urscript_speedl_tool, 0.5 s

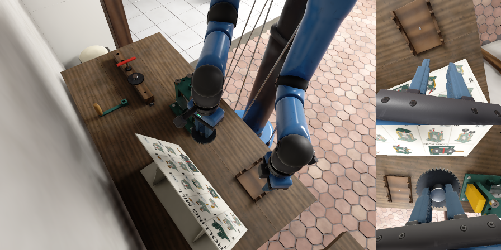R 43 615 366, 1 100 1, -75 0 67, 27. L 235 692 222, 0 100 0, 2 0 -100, 33. Base. Camera 880, -1 85 53, 100 1 0

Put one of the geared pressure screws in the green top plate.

speedl(in_tool([-0.001, 0.000, 0.000, 0.00, 0.00, -0.01]), a=5) # right
rq_move(255) # right
speedl(in_tool([0.000, 0.000, 0.000, 0.00, 0.00, 0.00]), a=5) # left
rq_move(168) # left
set_base([-0.054, -0.223, 0.120])
